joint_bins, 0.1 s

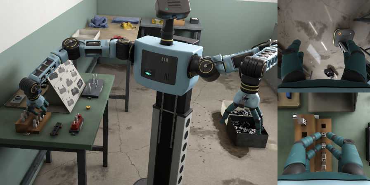R joints 92 61 -120 67 -90 92 66, 409 -534 75, -43 -25 -87, -50 87 0, 13, tips 19 -15 131, 19 14 131, -19 14 131, -19 -14 131. L joints 33 121 -25 111 -62 91 -84, 329 472 318, 0 0 -100, 0 -100 0, 112, tips 19 66 131, 19 -66 131, -19 -66 131, -19 66 131. Torso joints 761. Base. Camera 1369 649 867, -78 -47 -41, -53 84 5

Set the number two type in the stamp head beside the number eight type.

128 128 128 128 128 128 128 12 128 129 128 128 126 128 128 126 128 128 130 128 128 128 128 128 128 128 128 255 128 128 128 128 128 128 128 128 128 128 128 128 128 128 128 128
